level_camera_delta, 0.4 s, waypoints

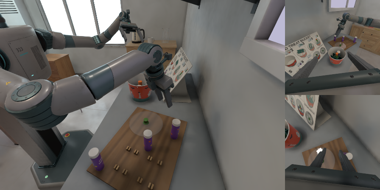R 96 372 486, 29 93 21, 55 1 -83, 54. L -65 192 995, 33 52 -79, -86 -18 -48, 128. Base. Camera 544, -2 57 82, 100 3 0

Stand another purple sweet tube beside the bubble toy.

R543519418499531499500 L500500500500500500500 B500500500
